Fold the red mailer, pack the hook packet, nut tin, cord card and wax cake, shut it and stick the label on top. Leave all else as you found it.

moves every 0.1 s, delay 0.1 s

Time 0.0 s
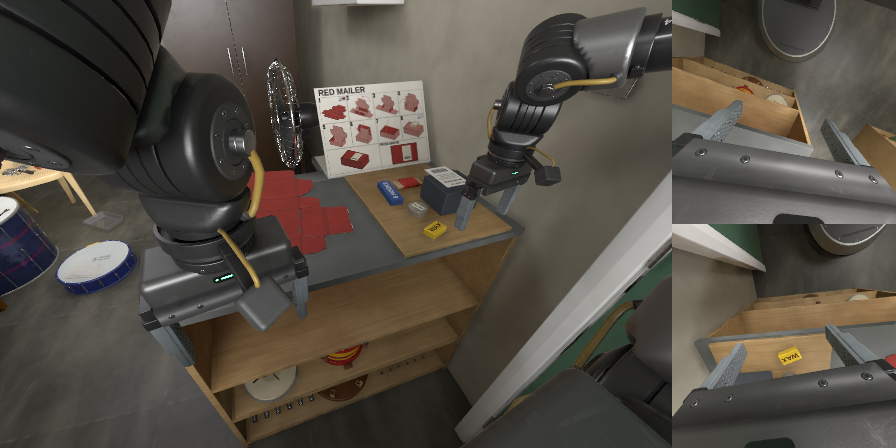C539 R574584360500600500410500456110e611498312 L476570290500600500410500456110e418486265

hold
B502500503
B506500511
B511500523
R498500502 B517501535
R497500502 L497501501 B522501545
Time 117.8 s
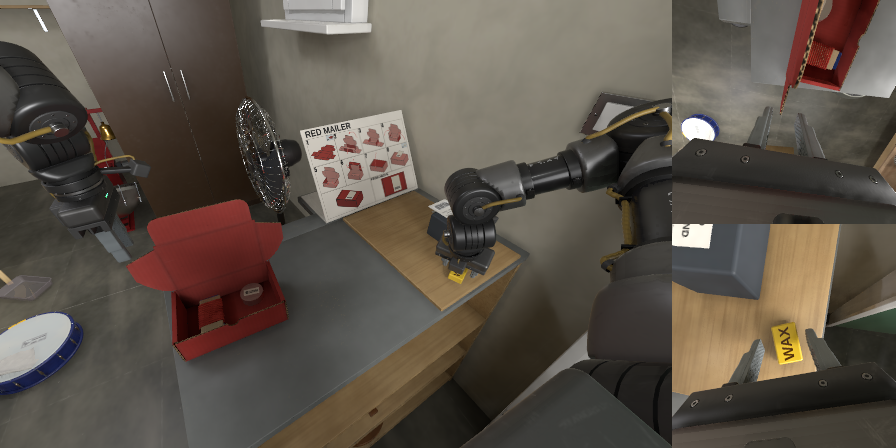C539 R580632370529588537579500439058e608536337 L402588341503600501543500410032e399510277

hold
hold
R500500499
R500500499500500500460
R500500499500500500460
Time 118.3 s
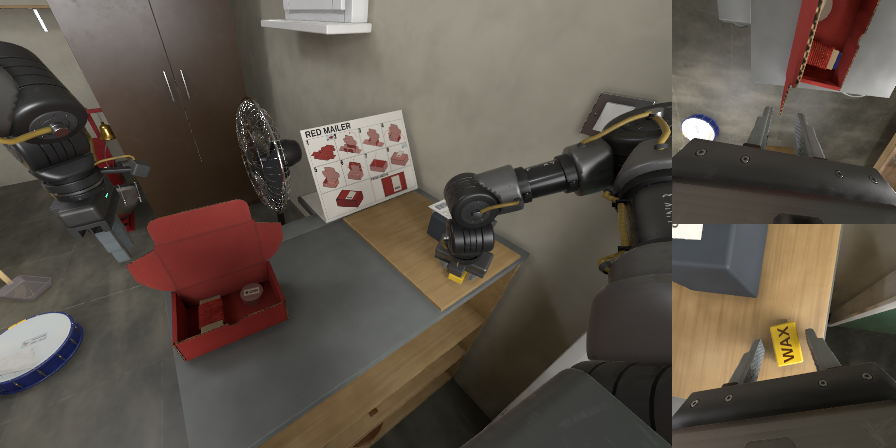C539 R580633370529588538580500439058e608537338 L402588341503600501543500410032e399510277

R500500500500500500460
R500500500500500500460
R500500500500500500464
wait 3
R500490500
R500477500e503486494
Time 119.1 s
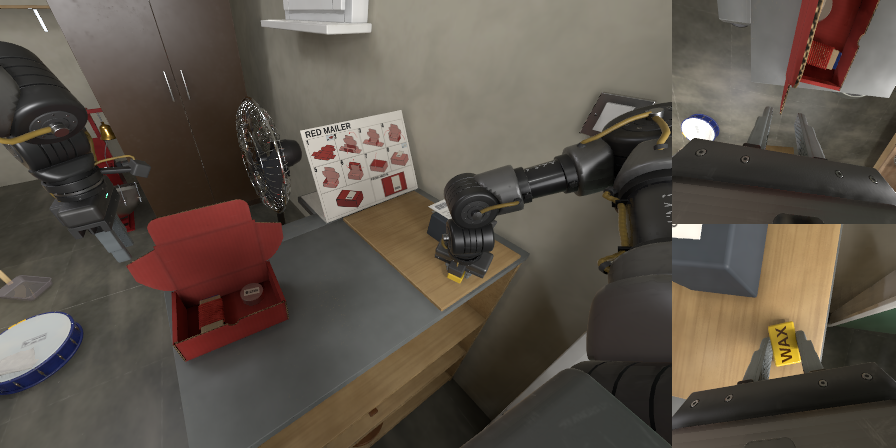C539 R580633370529588537579500439034e608537338 L402588341503600501543500410032e399510277

R499456500e507475488
R496442500499499500500e506469485
R479444499498494500500e494467492
R459457499497487500500e479468502
R440478500496480501500e465474512
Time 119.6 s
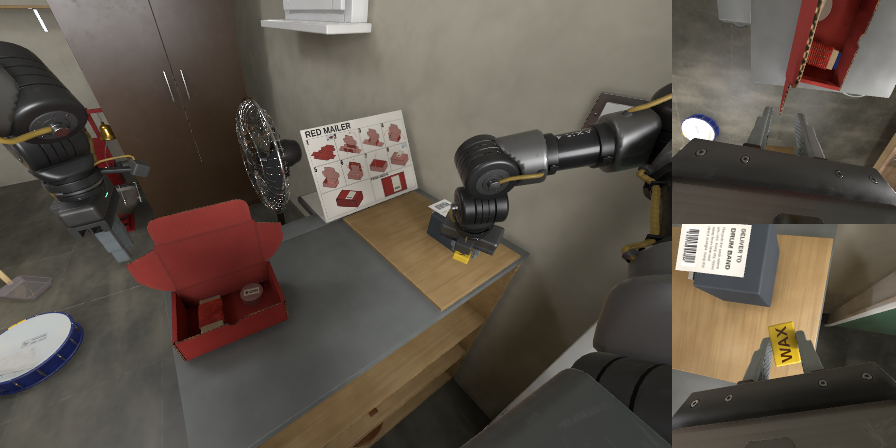C539 R575611370526589538583500444034e607523334 L402588342503600501543500410032e398510277

R430493501496476501500e458481517
R425501500496474502500e454488519
R425502499497474502500e455492518
R425502499499473502500e455496517
R425503499500473502500e455497515
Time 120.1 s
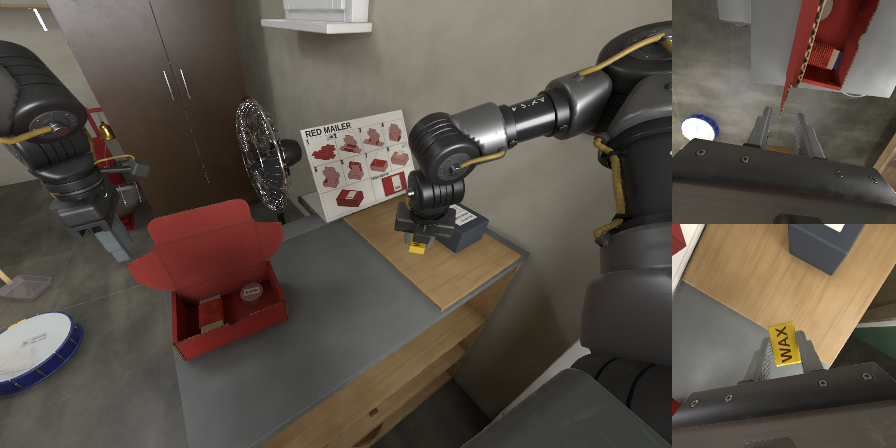C539 R544608370511591539597498477034e590516340 L402588341503600501543500410032e399510277

R425503499501473502500e455499512
R424502499502473502500e454500510
R425501497503474502500
R424501493504474502500
R428501486504479502500
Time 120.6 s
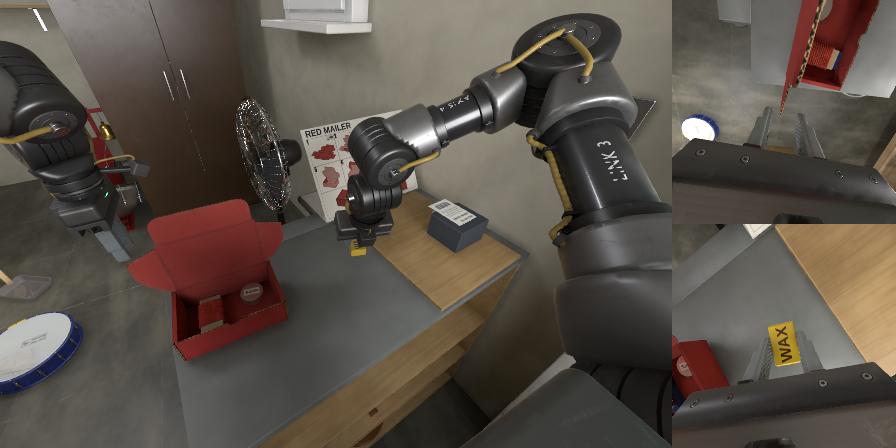C539 R508609369491591541598500522034e566516346 L402588341503600501543500410032e399510277

R428501481504484501500e441500499
R430501478e433497493
R431501476e430499488
R432501476500499501500e433502484
R435505477
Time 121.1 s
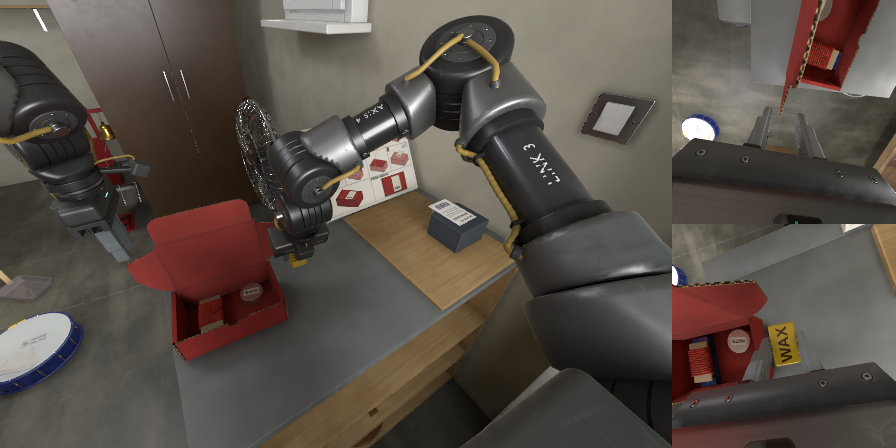C539 R473610361481589542590499543034e536516345 L402588341503600501543500410032e399510277

R446521483
R460537491
R478538497
R492528500
R501521501
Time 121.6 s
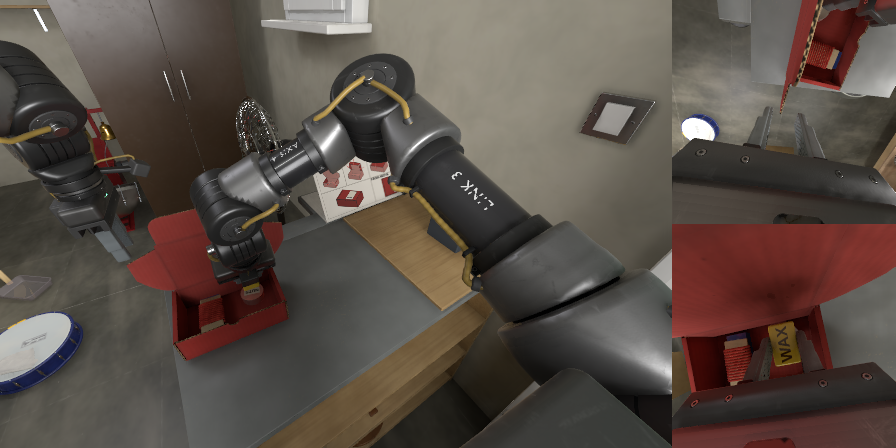C539 R449622353480589542590500544034e512528340 L402588341503600501543500410032e399510277

R502519500
R501515500
R500511500
R500506501
R501503500500500500510
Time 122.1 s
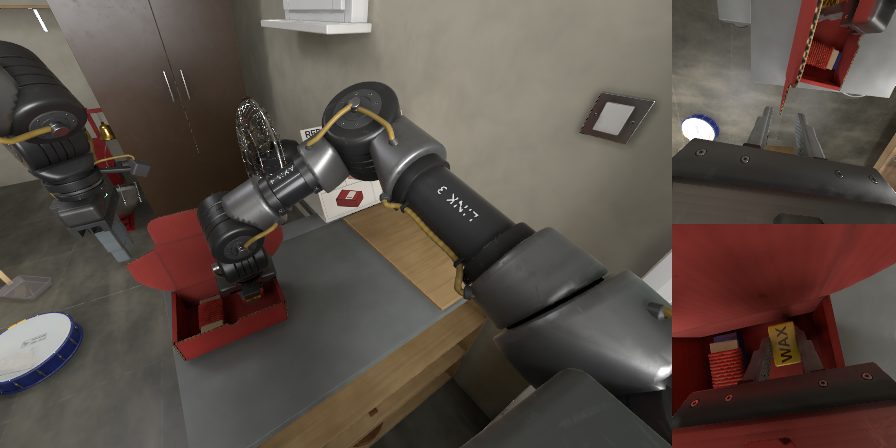C539 R449630354479589542590500544034e510533341 L402588341503600501543500410032e399510277

hold
hold
R500500500
hold
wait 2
R500486500
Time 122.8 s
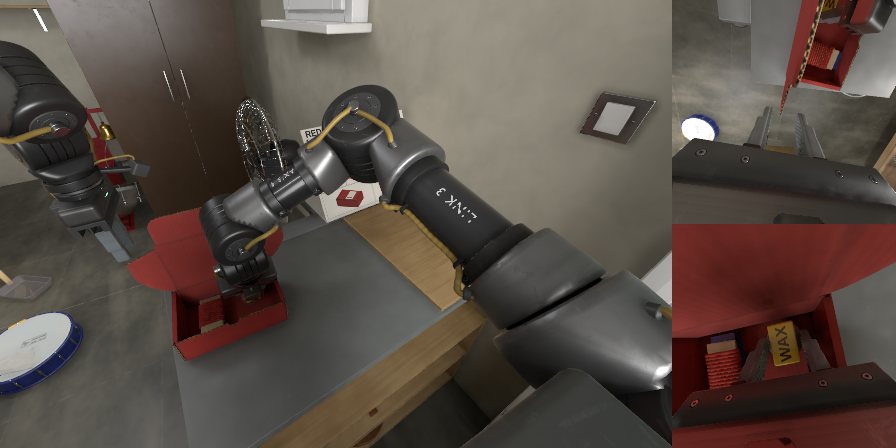C539 R449631354479589542590500544044e510534341 L402588341503600501543500410032e399510277

R500473500e503477495
R500464500
R500465499
R502466501
R504467503500498498497
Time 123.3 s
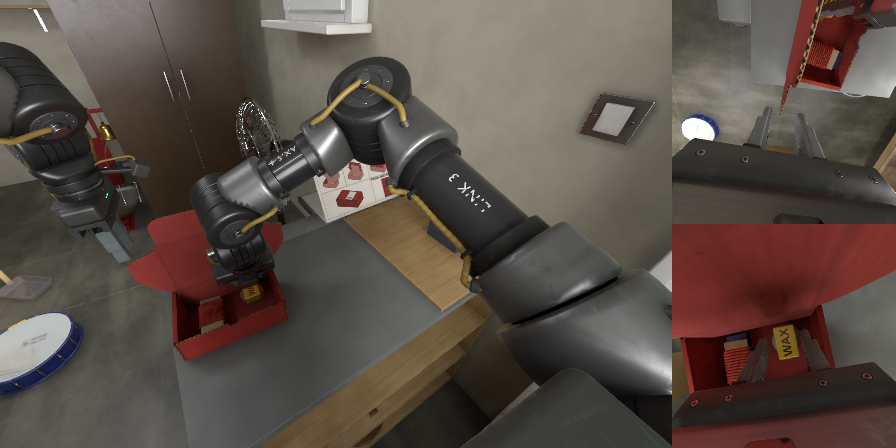C539 R449619354479588542590500544044e512525340 L402588342503600501543500410032e399510277

R509469504499486492497
R514470504497473485497
R519473506496464482500
R522476507495461482497
R524479508494461483500e522479497
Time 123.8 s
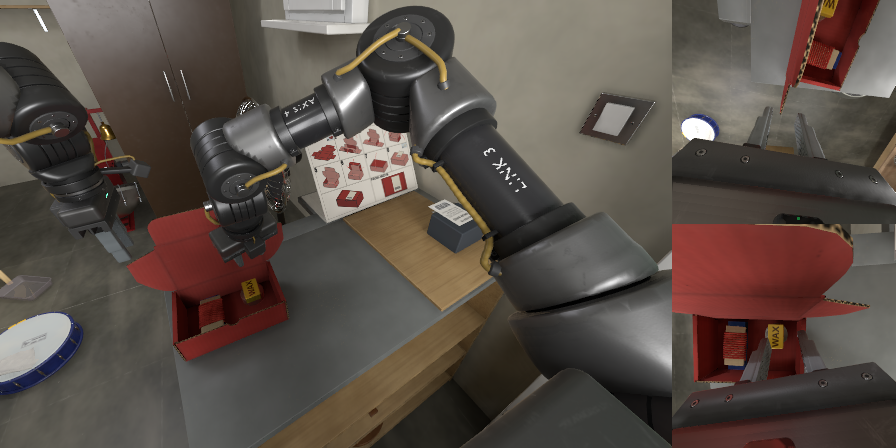C539 R455603356483593532567487573035e523512339 L402588341503600501543500410032e399510277

R524479509494460485496e519479495
R523479511493460487500
R520479513493460488500
R514481518492460490500
R507484524492460491500e488502496
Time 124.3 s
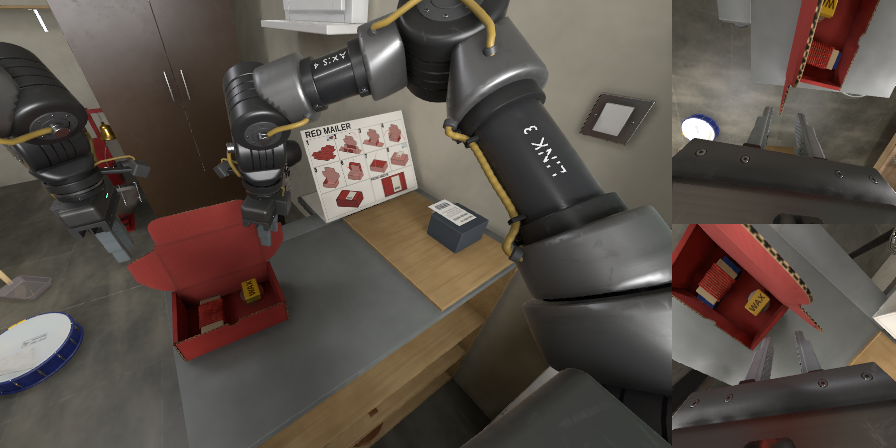C539 R466593361492599512502488599031e529503336 L402588341503600501543500410032e399510277

R498489527492465494500e476513499
R492494527493472496500e468518498
R493497518496483498500e475513497
hold
hold
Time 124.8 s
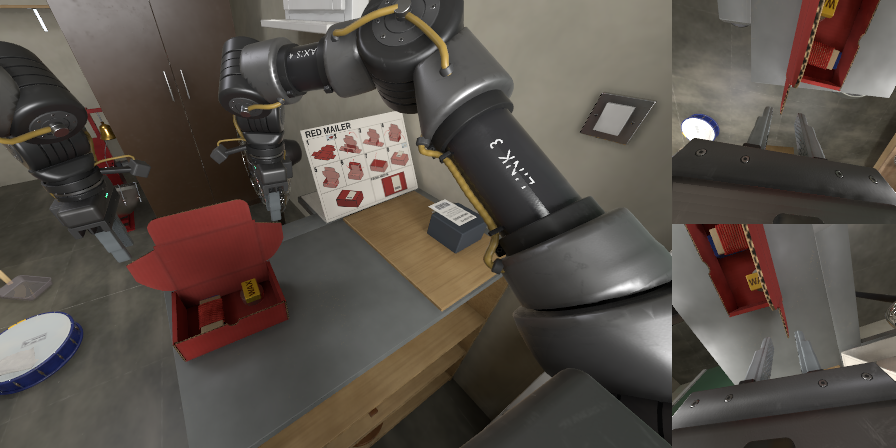C539 R465588372497600498458500591031e520508335 L402588341503600501543500410032e399510277

R501499499
hold
R499507501 L500508501
R499521501 L499521501
R499529500 L500529500
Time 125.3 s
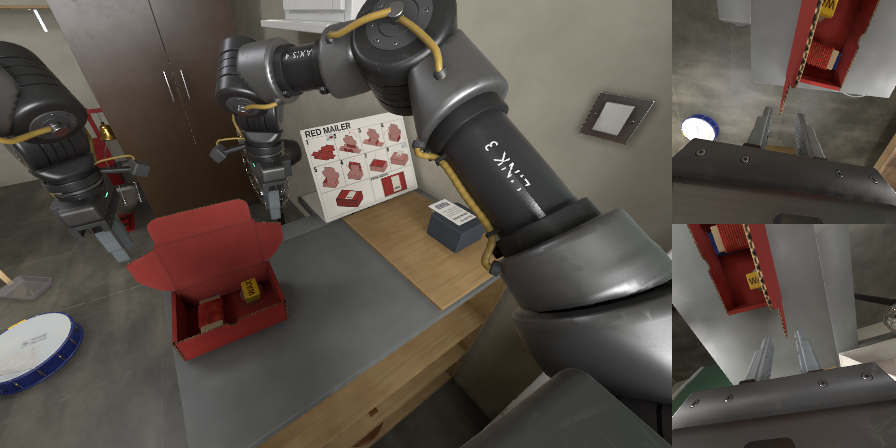C539 R465590372497600498457500590031e519510336 L402590342503600501543500410032e398512278

R499528500 L500528500
R499520500 L501520501
R500511499 L501510500
R500504499500500500469 L501504499500500500468
hold
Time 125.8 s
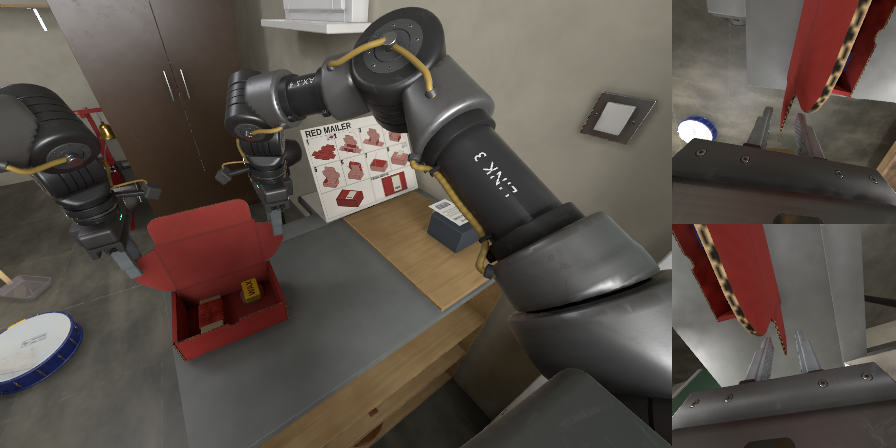C539 R465600372497600498457500590031e519515339 L402600342503600501543500410032e395517279

hold
hold
hold
hold
R502499497501505501500 L501499498501495500500
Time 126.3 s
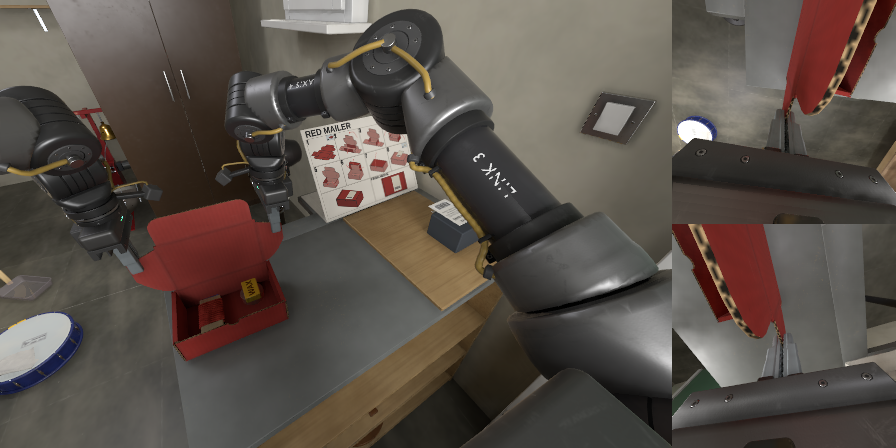C539 R465600372497600498457501590002e519515339 L402600342503600501543500410002e395517279

R503500493503514502500 L504500493503485501500
R505501487505527503500 L508500488506472502500e478497484
R505502480506540505500 L513502483508460501500e473499481
R504503476506549508500 L517503482510452500500
R501505474506554510500 L520505484512447498500
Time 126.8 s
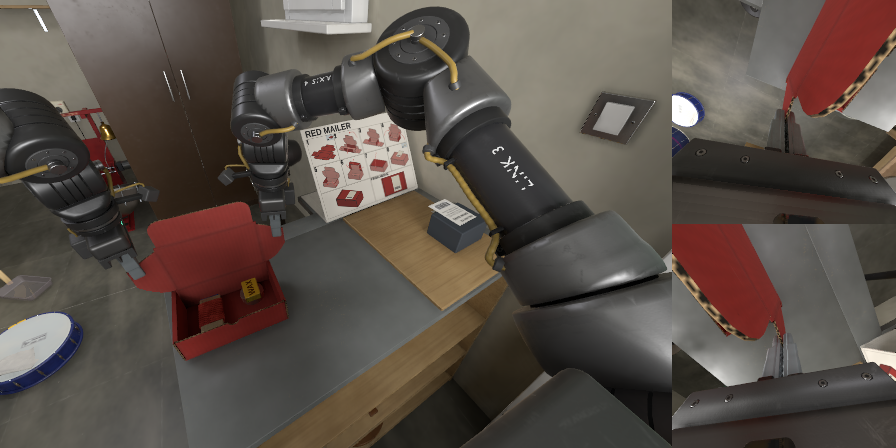C539 R467601367493599508497492600002e530515343 L406601337498599510576508436002e386517273

R497506474505555512500 L522506487513445496500
R493506475504555514500 L523506490514444494500e500499499
R490506478503553515500e491499497 L523506494514446493500e508496504
R489506481502549516500e484495493 L521506497514451492500e510499508
R492509483505538515500e485497494 L518509496516463495500
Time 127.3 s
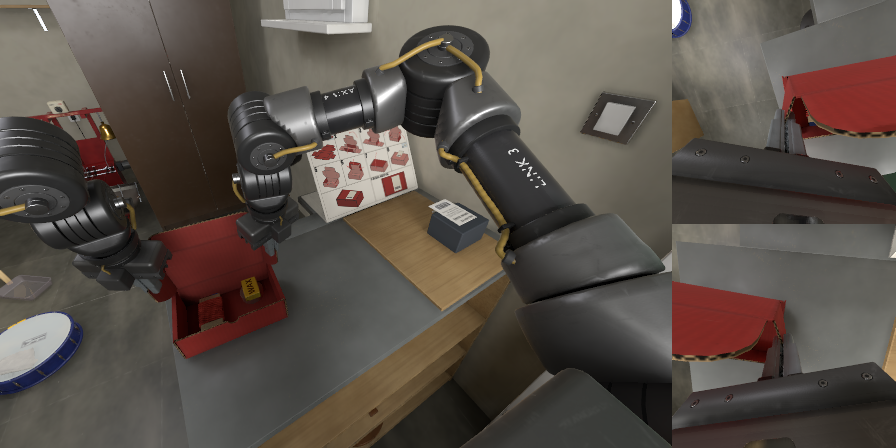C539 R464603355486596526578494562002e529517343 L416603332488596527597506523002e385518272

R498513485511522514500 L513513493518478500500
R503517486516509512500 L509517490520491505500e514498509
R505519487518502511500e474501490 L507519488520498508500e522498514
R505520488518500509500e463500484 L506520488518500509500e532501521
R505521491517500508500e454503479 L505521490517500508500e542505526
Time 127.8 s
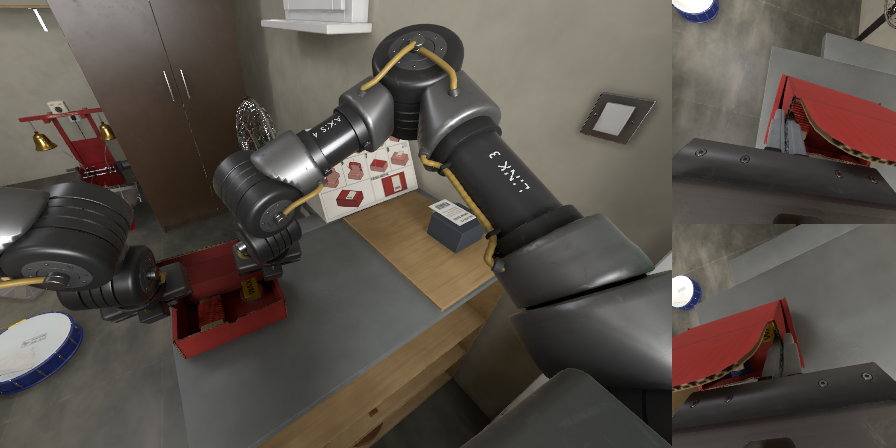C539 R463609349476583550592504538002e523518341 L421609328476583550587496549002e391518277

R503517494512500506500e461506481 L503516494512500505500e539504522
L501510497e522502511
L500505499500500500500
L500503499
hold
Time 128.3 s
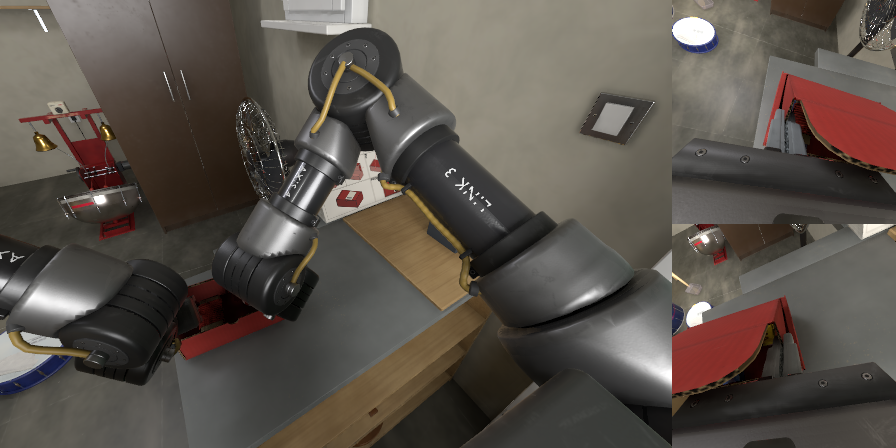C539 R465615347468570564592505540002e507519334 L422615326469569565588495548002e406519285

hold
L500502499498500499524
hold
hold
hold
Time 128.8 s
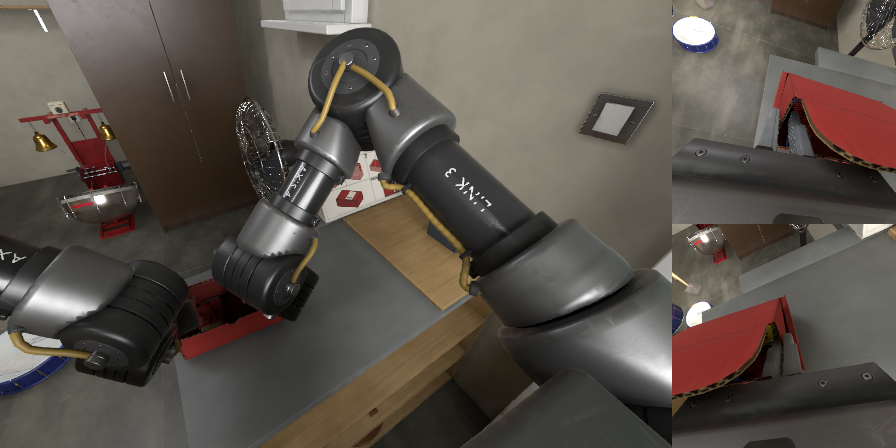C539 R465615347468570564592505540002e507519334 L423615326469570564588495548022e406519285

L500500500
L501494495501500497500
L501488488503500494500
L497481479506500487500
L492479474508501481500
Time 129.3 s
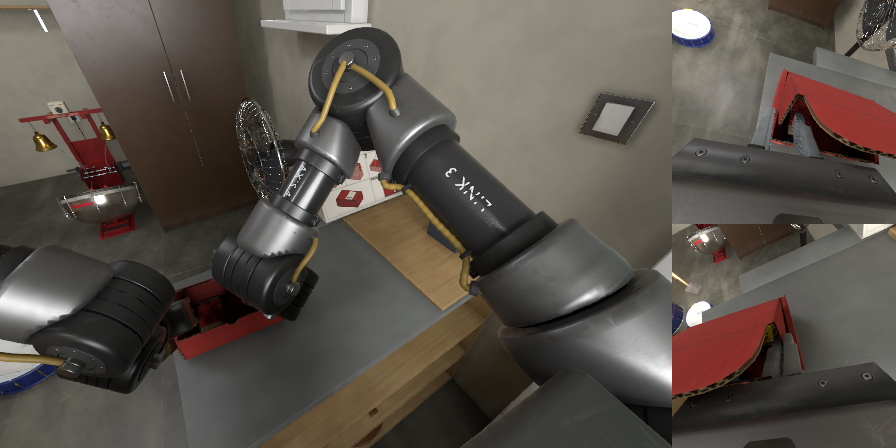C539 R464615347468570564592505540002e507519334 L423611321475570567587486547026e400516281

L483483483503504484500
L474489497495508491500
L470492508490512497505
L466491512488516497500
L463489516486519496523
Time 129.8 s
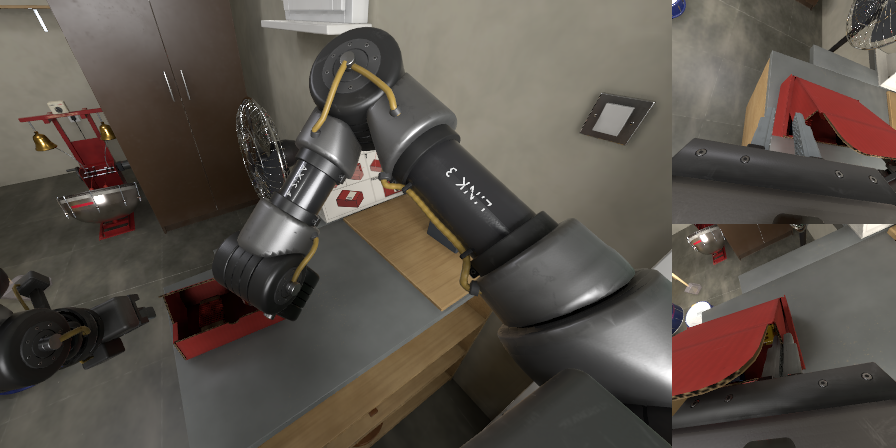C539 R465615347468570564592505539002e508519334 L411605319496578563590475537031e364523253

L473490525486522495500
L493493535487523494523
L518499539488524493500e516501529
L536502538489523492524e526501542
L544504535491523491500e531503546
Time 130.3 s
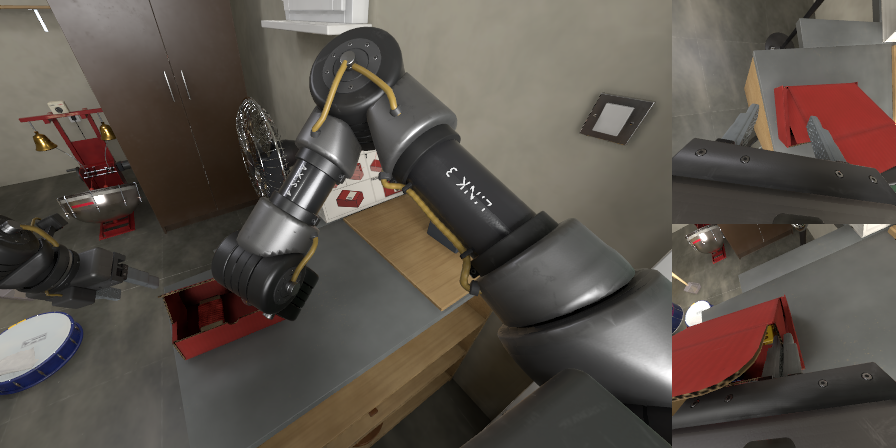C539 R465614346469570564592505540002e508519334 L411602335524588540595471507082e364527254

L546506532492523490523e533509546
L545506532494523489500
L546505532495523488500
L546504532496522487500
L545505531496521487500
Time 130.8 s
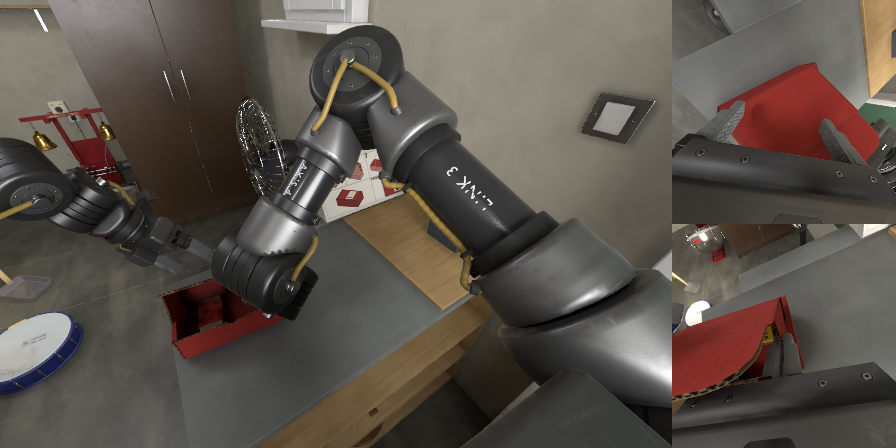C539 R465614346469570564592505540002e508518334 L433605350552584515584452475105e383532277

L532513522498515490500
L515523509
L502525500
R500502500499501499524 L499519497
L500510498
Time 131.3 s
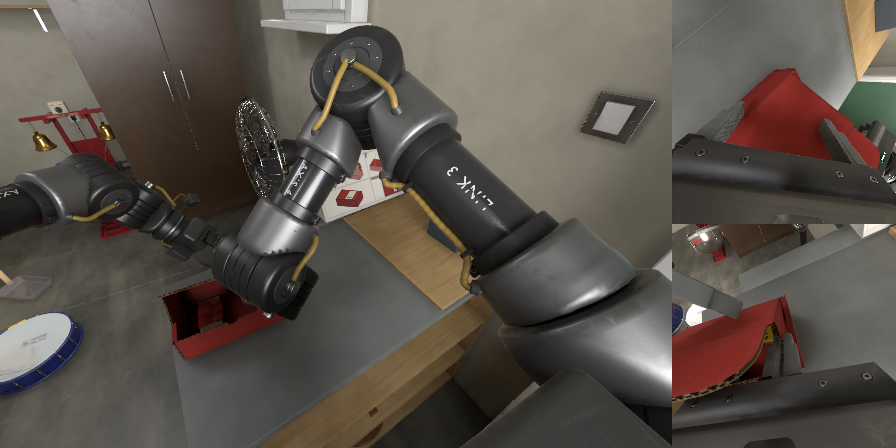C539 R465614346468570564592505540002e508519334 L442612355561579506575445465105e393540286

hold
hold
hold
hold
hold
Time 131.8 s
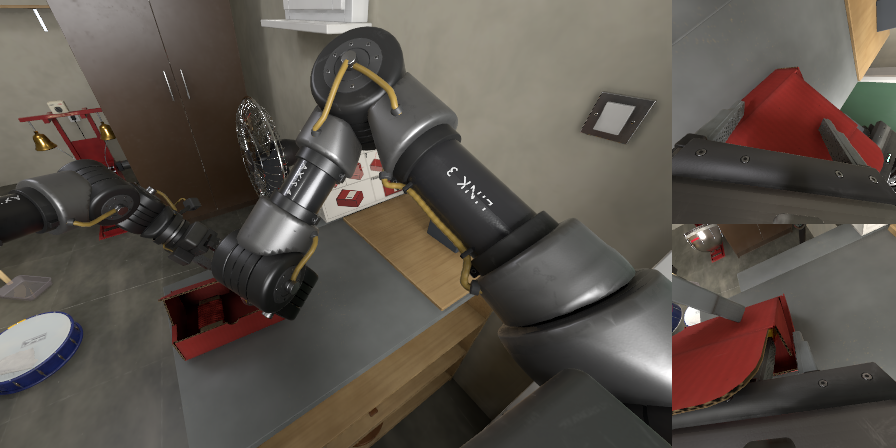C539 R465615346469571563592505539026e508519334 L442614355561579506575444465105e392542285

R504495497499500502500
R509489494498500505500 L500503500
R518482490494499512500 L500504499
R526478488490499518487 L500505498
R532482478478499513500e587487529 L501505499
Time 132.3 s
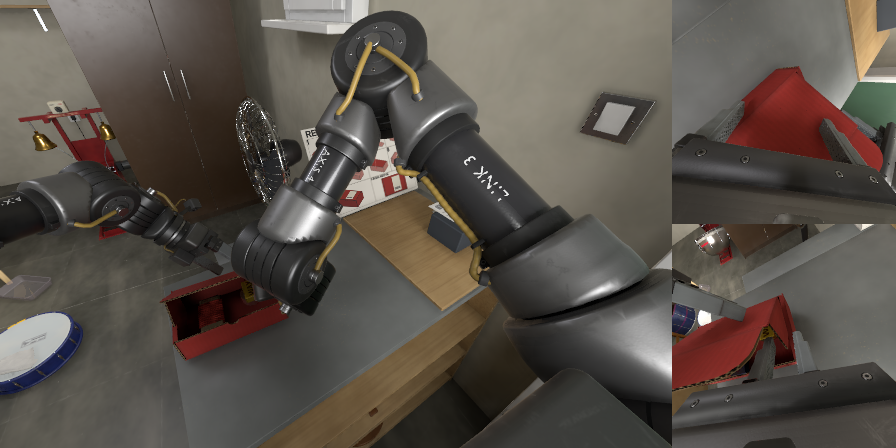C539 R470610344461570560590517539026e514516336 L442615355561579506575444465105e393542286

R533488464466496503474e608493527 L501506499
R517489453457491495500e601502520 L501506499
R495485451454488493500e569512512
R471482459452488493500e530519510 L500503499
R456483469452488494500e498527512
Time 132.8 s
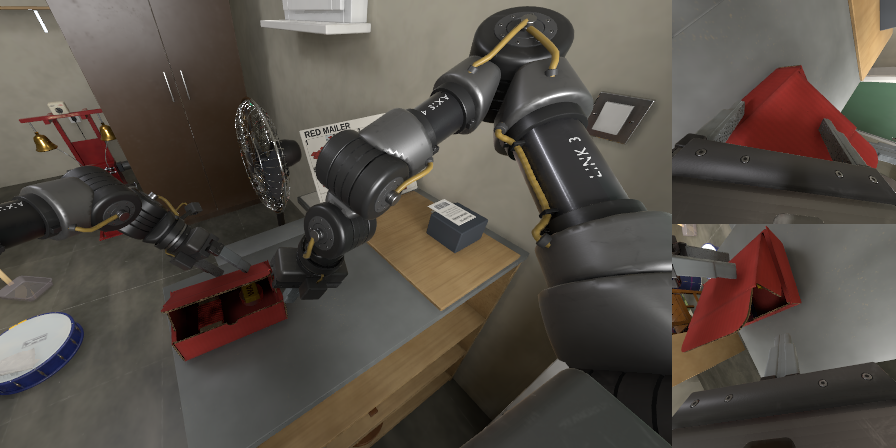C539 R476603325458590506588539529000e553514346 L442616354561579506575444465105e391543285

R448483478451488495500
R448483483452489495500
R462486488465492497500
R481493494482496499500
L499501499
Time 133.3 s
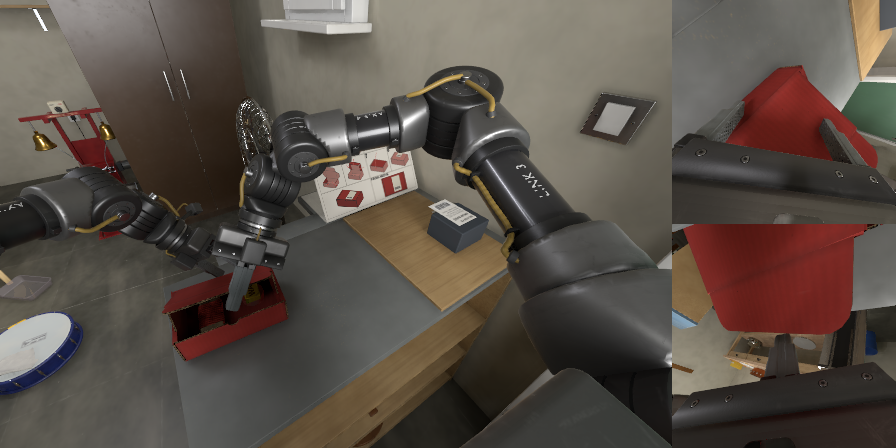C539 R456596316469574440588547513000e544529351 L443617354561579506575444465105e392543285

R500499499
hold
hold
R498499501491499496500 L500502498
R498499502483499492500 L500502497
